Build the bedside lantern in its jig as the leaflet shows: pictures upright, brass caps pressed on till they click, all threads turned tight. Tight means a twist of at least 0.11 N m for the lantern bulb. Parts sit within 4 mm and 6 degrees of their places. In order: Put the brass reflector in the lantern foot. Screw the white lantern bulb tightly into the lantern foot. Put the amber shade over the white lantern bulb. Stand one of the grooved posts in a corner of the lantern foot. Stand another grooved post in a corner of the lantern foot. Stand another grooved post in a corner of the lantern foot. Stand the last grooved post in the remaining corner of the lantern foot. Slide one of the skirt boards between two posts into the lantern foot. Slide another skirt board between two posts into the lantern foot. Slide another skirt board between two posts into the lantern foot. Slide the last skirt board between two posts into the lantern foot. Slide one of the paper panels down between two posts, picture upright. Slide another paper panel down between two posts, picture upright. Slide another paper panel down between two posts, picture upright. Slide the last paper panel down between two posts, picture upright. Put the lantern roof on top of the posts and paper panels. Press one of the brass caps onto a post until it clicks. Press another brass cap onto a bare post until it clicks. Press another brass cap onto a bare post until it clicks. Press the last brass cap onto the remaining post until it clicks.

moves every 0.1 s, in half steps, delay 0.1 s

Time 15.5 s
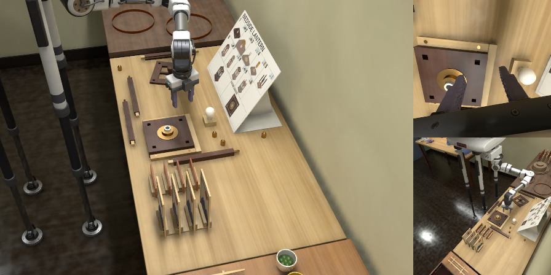C544 R484790598500600500574500567056e468729688

R566488504500412500500e504510488
R566490504498410500500
R564492502498412500500
R560498502500418500500
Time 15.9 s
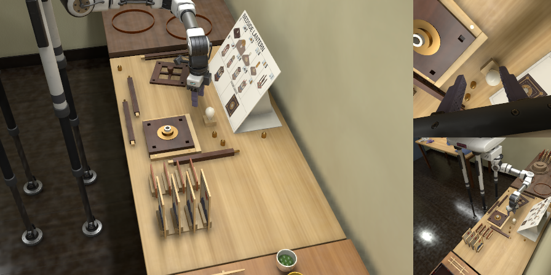C544 R498788599500600499516501599056e469731685

R548510502500436500500
R528526502500464500500
R510530500500486500500
R502518500
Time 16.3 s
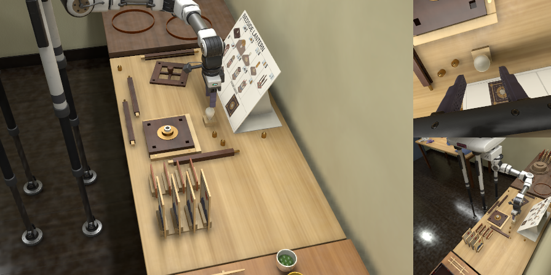C544 R507792600500600500477500597056e470733683

R500504500500500498500
hold
hold
hold
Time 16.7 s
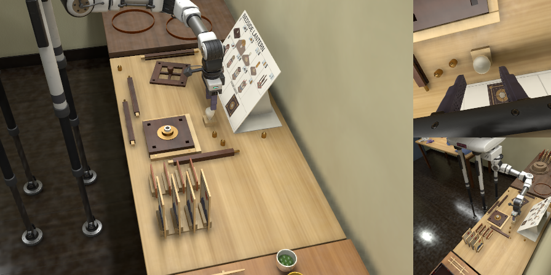C544 R507793600501600500477500597056e470734683

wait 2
R500500502
hold
R500500500
hold
R500502500
R496522498
R492546496
